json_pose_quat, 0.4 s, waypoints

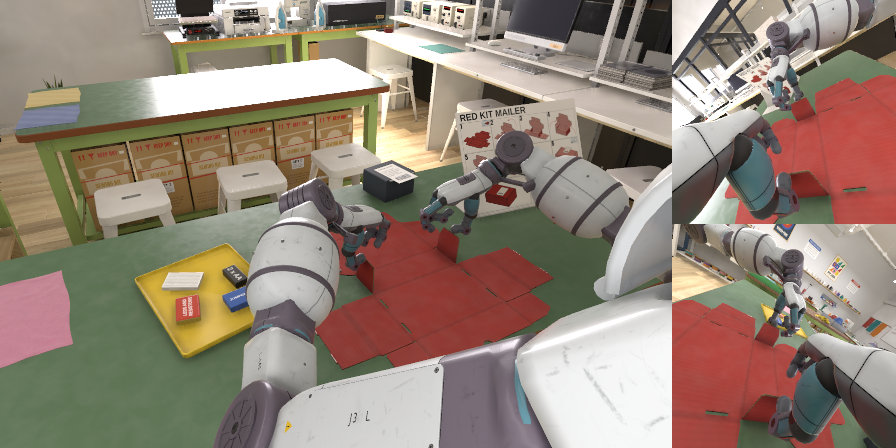R 758 -196 72, 8 21 -97, 33 92 23, 21, tips 26 31 128, 25 92 135, 8 54 93. L 767 12 72, 7 -21 -98, -32 92 -22, 22, tips 25 -31 128, 25 -91 135, 8 -54 93. Base. Camera 54 486 685, 75 -41 -53, -48 -88 -1
{"right": {"position": [0.758, -0.196, 0.072], "rotation": [0.020, 0.172, 0.978, 0.112], "gripper": 0.021, "thumb": [0.026, 0.031, 0.128], "index": [0.025, 0.092, 0.135], "middle": [0.008, 0.054, 0.093]}, "left": {"position": [0.767, 0.012, 0.072], "rotation": [0.015, -0.166, 0.980, -0.110], "gripper": 0.022, "thumb": [0.025, -0.031, 0.128], "index": [0.025, -0.091, 0.135], "middle": [0.008, -0.054, 0.093]}, "base": [0.000, 0.000, 0.000]}

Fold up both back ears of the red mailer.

{"right": {"position": [0.758, -0.152, 0.041], "rotation": [0.040, 0.171, 0.960, 0.216], "gripper": 0.029, "thumb": [0.025, 0.024, 0.135], "index": [0.025, 0.092, 0.134]}, "left": {"position": [0.766, -0.033, 0.042], "rotation": [0.033, -0.164, 0.962, -0.216], "gripper": 0.029, "thumb": [0.026, -0.024, 0.135], "index": [0.025, -0.092, 0.135]}}
